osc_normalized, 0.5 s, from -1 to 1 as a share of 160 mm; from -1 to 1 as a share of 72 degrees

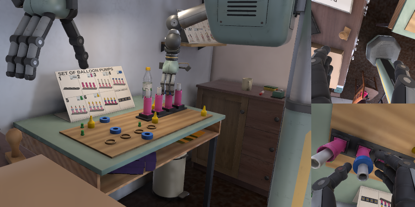R 464 -459 115, 1 0 -100, -21 98 0, 48, tips 0 -33 145, 23 32 146, 0 32 147, -23 32 147. L 333 353 323, 0 0 -100, 0 -100 0, 126, tips 0 76 145, 23 -74 147, 0 -74 147, -23 -74 147. Base. Camera -74 724 398, 44 -86 -26, -88 -47 5

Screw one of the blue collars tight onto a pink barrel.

[-0.003, 0.003, 0.000, -0.007, -0.002, 0.806, 0.23, 0.000, 0.000, 0.000, 0.000, 0.000, 0.000, 0.000, 0.000, 0.000, 0.000, 0.000, 0.000, 0.000, 0.000, 0.000, 0.000, 0.000, 0.000, -1.00, 0.000, 0.000, 0.000, 0.000, 0.000, 0.000, 0.000, 0.000, 0.000, 0.000, 0.000, 0.000, 0.000, 0.000, 0.000]
